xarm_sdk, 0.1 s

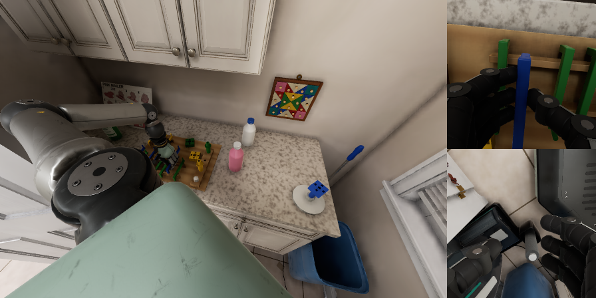R 60 -326 559, -1 0 -100, 0 100 0, 40, tips 0 -30 145, 23 28 146, 0 28 146, -23 28 146. L 243 596 1014, -3 -6 -100, -51 86 -4, 6, tips 0 12 145, 23 -12 146, 0 -11 146, -23 -11 146. Base. Head 45 48. Camera 107 58 1666, 48 47 -74, 70 -71 0
right.set_servo_cartesian([59.8, -326.3, 559.1, -179.7, -0.7, -179.9])
right.set_gripper_position(268)
right.move_thumb(0.0, -29.9, 144.8)
right.move_index(23.0, 27.6, 146.4)
right.move_middle(0.0, 27.6, 146.4)
right.move_ring(-23.0, 27.6, 146.4)
left.set_servo_cartesian([242.8, 596.3, 1014.4, -177.9, -3.0, -149.2])
left.set_gripper_position(40)
left.move_thumb(0.0, 12.4, 144.5)
left.move_index(23.0, -11.5, 146.4)
left.move_middle(0.0, -11.2, 146.3)
left.move_ring(-23.0, -10.9, 146.4)
base.move(0.0, 0.0, 0.0)
head.move(44.7, 48.0)

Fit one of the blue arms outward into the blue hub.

right.set_servo_cartesian([59.8, -326.0, 559.0, -179.8, -0.8, -179.9])
right.set_gripper_position(270)
right.move_thumb(0.0, -29.8, 144.9)
right.move_index(23.0, 27.9, 146.5)
right.move_middle(0.0, 27.9, 146.5)
right.move_ring(-23.0, 27.9, 146.5)
left.set_servo_cartesian([275.1, 570.7, 1043.9, -181.1, 5.2, -147.0])
left.set_gripper_position(0)
left.move_thumb(0.0, -12.4, 130.7)
left.move_index(23.0, 2.4, 140.5)
left.move_middle(0.0, 1.2, 140.9)
left.move_ring(-23.0, 2.6, 140.2)
head.move(44.6, 48.0)
